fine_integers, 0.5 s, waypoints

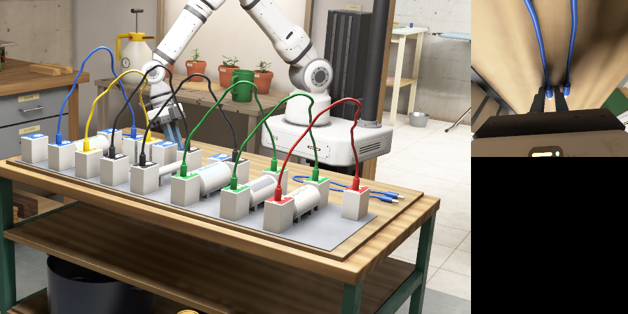R 525 -126 887, -6 41 -91, -99 -15 0, 18. Base. Camera 1876 1263 1424, -73 -63 -28, -66 75 6
52521,-12596,88707,-21449,18380,4670,1751,0,0,0

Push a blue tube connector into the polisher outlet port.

52717,-12553,89136,-21558,18389,4556,0,-14,1,0
